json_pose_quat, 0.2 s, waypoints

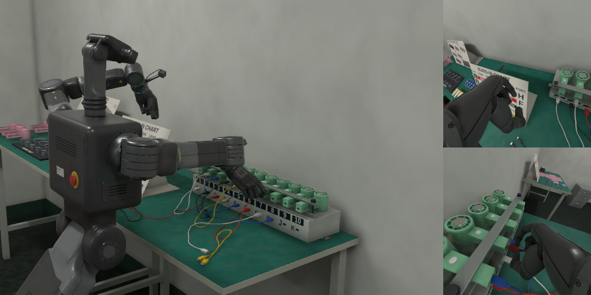R 595 -45 100, 43 -3 -90, 0 -100 3, 1, tips 18 35 106, 23 57 108, 7 45 65, -10 42 58, -21 41 53. L 473 427 321, 15 -26 -96, -65 -75 10, 13, tips 17 -27 107, 17 -67 108, 7 -43 74, -10 -40 66, -22 -40 59. Base. Camera -710 -1482 776, 60 76 -25, 79 -62 1
{"right": {"position": [0.595, -0.045, 0.100], "rotation": [0.013, 0.975, 0.003, 0.220], "gripper": 0.001, "thumb": [0.018, 0.035, 0.106], "index": [0.023, 0.057, 0.108], "middle": [0.007, 0.045, 0.065], "ring": [-0.010, 0.042, 0.058], "little": [-0.021, 0.041, 0.053]}, "left": {"position": [0.473, 0.427, 0.321], "rotation": [0.098, 0.929, -0.339, 0.114], "gripper": 0.013, "thumb": [0.017, -0.027, 0.107], "index": [0.017, -0.067, 0.108], "middle": [0.007, -0.043, 0.074], "ring": [-0.010, -0.040, 0.066], "little": [-0.022, -0.040, 0.059]}, "base": [0.000, 0.000, 0.000]}

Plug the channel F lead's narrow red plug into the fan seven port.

{"right": {"position": [0.601, -0.044, 0.100], "rotation": [0.015, 0.976, -0.007, 0.219], "gripper": 0.000, "thumb": [0.020, 0.049, 0.098], "index": [0.022, 0.043, 0.098], "middle": [0.007, 0.045, 0.063], "ring": [-0.010, 0.043, 0.056], "little": [-0.021, 0.042, 0.051]}, "left": {"rotation": [0.095, 0.931, -0.333, 0.116], "thumb": [0.016, -0.027, 0.106], "little": [-0.021, -0.040, 0.059]}}
